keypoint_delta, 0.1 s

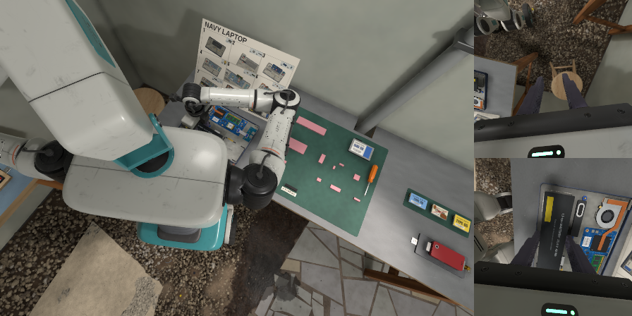R -127 891 433, 0 100 0, 52 0 85, 57. L -539 725 481, 0 100 0, -99 0 11, 42. Base. Camera 940, 3 95 32, 100 -3 0

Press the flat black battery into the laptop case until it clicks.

R496512500503500509493500493 L500500500
